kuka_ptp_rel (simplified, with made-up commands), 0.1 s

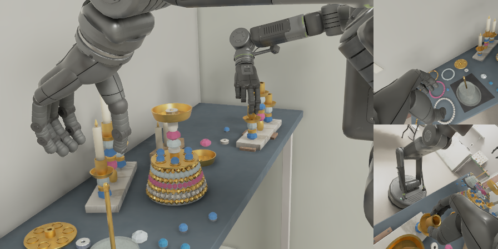R joints 75 68 -89 72 123 -91 -114, 382 -431 122, 0 0 -100, -41 91 0, 22, tips 15 28 124, 24 64 125, 7 66 125, -10 43 56, -22 42 51. L joints 48 116 -43 120 113 -50 13, 328 434 337, 0 -20 -98, -100 0 0, 47, tips 15 -16 124, 21 -78 126, 4 -78 125, -12 -78 122, -27 -80 109. Torso joints 364. Base. Camera 13 841 518, 40 -86 -32, -91 -41 -5

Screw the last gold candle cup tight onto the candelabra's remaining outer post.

R: PTP_REL {A1 -0.12, A2 -0.04, A3 0.00, A4 -0.06, A5 -0.01, A6 0.09, A7 -0.09}
R: GRIP(7.0)
L: GRIP(47.7)
